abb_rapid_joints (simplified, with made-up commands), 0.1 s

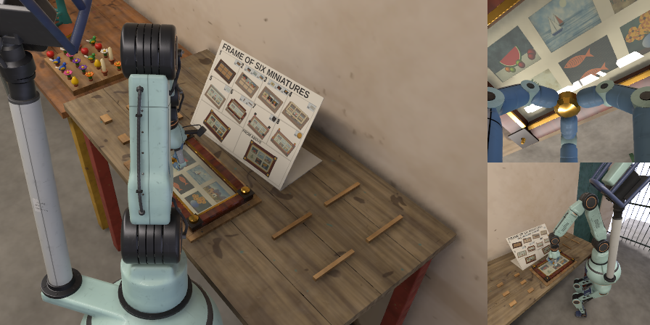R joints -20 10 125 -6 35 -149, 335 128 74, 1 0 -100, -99 11 -1, 21, tips 0 -20 132, 16 8 132, -15 9 133. Torso joints 220. Base. Camera -608 -363 1075, 70 20 -69, 29 -96 1
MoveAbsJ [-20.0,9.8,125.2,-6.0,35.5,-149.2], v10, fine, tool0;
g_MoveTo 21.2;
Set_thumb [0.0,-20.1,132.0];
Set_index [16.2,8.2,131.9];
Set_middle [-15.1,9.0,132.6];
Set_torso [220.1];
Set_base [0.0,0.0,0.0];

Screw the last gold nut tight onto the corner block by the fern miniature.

MoveAbsJ [-26.5,14.1,118.7,-6.5,38.2,-150.6], v400, fine, tool0;
g_MoveTo 6.3;
Set_thumb [0.0,-17.6,130.1];
Set_index [12.0,5.8,129.8];
Set_middle [-11.3,7.0,130.8];
Set_base [-0.2,0.1,0.0];
